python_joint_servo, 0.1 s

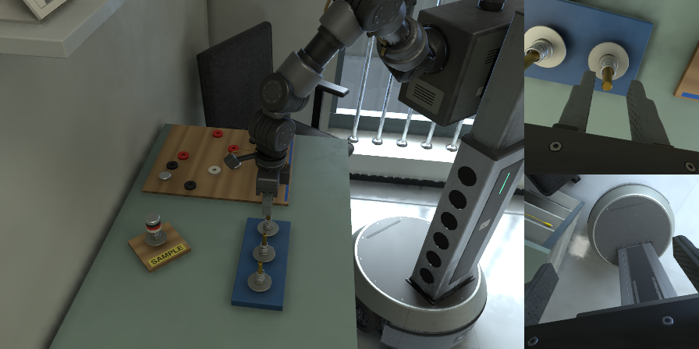R joints 140 -5 -93 112 -60 42 -142, 311 55 1075, 0 0 -100, 0 -100 0, 110. L joints 25 137 -99 107 -20 25 -55, -5 714 890, 0 1 -100, 78 -63 0, 31. Torso joints 637. Base. Camera -642 1152 1616, 64 -42 -64, -53 -85 2
right.servo_j([2.440, -0.085, -1.617, 1.958, -1.043, 0.733, -2.485])
right.gripper.move(0.110)
left.servo_j([0.435, 2.385, -1.728, 1.871, -0.355, 0.440, -0.956])
left.gripper.move(0.031)
torso.move(0.637)
base.move(0.000, 0.000, 0.000)

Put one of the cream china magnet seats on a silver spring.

right.servo_j([2.440, -0.087, -1.618, 1.955, -1.043, 0.733, -2.487])
left.servo_j([0.374, 2.389, -1.603, 1.888, -0.391, 0.459, -0.883])
left.gripper.move(0.047)
